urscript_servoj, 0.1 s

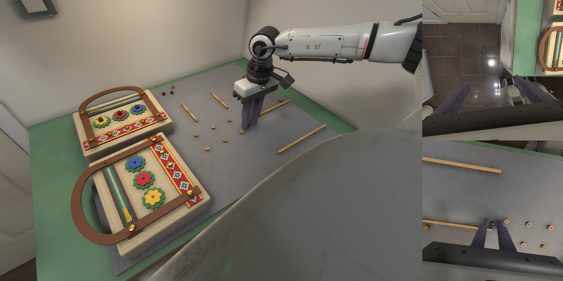R joints 100 79 -112 97 -90 77 26, 413 -472 26, 0 0 -100, 15 99 0, 26. L joints 145 60 -126 113 118 -93 45, 380 300 247, 0 0 -100, 0 -100 0, 128. Torso joints 371. Base. Head -41 48. Camera 129 -52 488, 50 -44 -75, -66 -75 0
servoj([1.7371, 1.3793, -1.9546, 1.6927, -1.5647, 1.3458, 0.4591]) # right
rq_move(203) # right
servoj([2.5267, 1.0398, -2.1931, 1.9652, 2.0640, -1.6301, 0.7929]) # left
rq_move(0) # left
set_torso([0.371])
set_base([0.000, 0.000, 0.0000])
set_head([-0.7238, 0.8417])

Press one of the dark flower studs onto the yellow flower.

servoj([1.7295, 1.3781, -1.9570, 1.6913, -1.5667, 1.3357, 0.4593]) # right
set_base([0.000, 0.000, 0.0004])
set_head([-0.7224, 0.8409])
